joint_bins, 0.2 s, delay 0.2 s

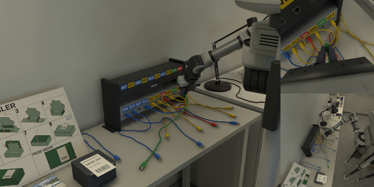R joints 76 109 -114 119 -126 50 -95, 742 -212 887, 53 -23 -82, -39 -92 1, 13. Torso joints 665. Camera -183 848 1457, 71 -60 -38, -65 -76 -3

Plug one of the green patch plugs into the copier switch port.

125 125 123 108 158 105 71 0 128
